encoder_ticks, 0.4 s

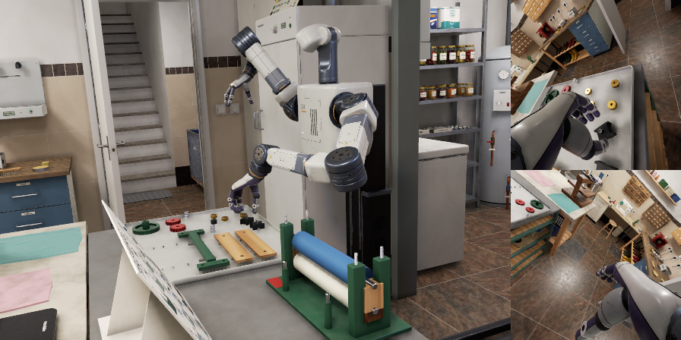R joints 147 16 73 104 68 95 57, 193 -596 379, 0 0 -100, 100 0 0, 96, tips 15 -12 123, 21 106 124, 4 106 125, -13 107 122, -28 104 102. L joints 58 49 -78 127 52 -58 24, 422 68 55, 0 0 -100, -57 82 0, 41, tips 15 -19 125, 21 -75 126, 4 -75 125, -13 -76 122, -27 -78 109. Torso joints 746. Base. Camera 914 1488 501, -34 -92 -20, -93 36 -6
3726,2226,2883,3231,2824,3131,2691,96,15,-12,123,21,106,124,4,106,125,-13,107,122,-28,104,102,2709,2601,1165,3492,2637,1385,2320,41,15,-19,125,21,-75,126,4,-75,125,-13,-76,122,-27,-78,109,746,0,0,2048

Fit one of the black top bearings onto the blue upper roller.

3726,2226,2883,3231,2824,3131,2691,96,15,-12,123,21,106,124,4,106,125,-13,107,122,-28,104,102,2669,2594,1148,3470,2588,1415,2318,41,15,-18,125,21,-75,126,4,-75,126,-13,-76,122,-27,-78,109,747,0,0,2048
